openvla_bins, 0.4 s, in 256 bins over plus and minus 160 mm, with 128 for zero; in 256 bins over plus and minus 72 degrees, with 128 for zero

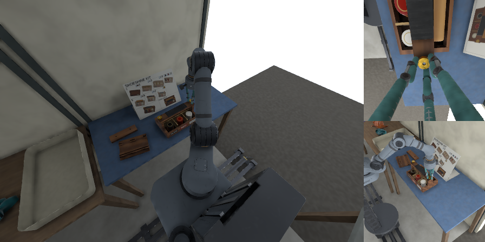R 72 -160 940, 0 61 79, -97 -20 16, 29. Base. Camera 807, 0 -61 -79

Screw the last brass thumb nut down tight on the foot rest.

127 128 128 127 176 190 45 128 128 128
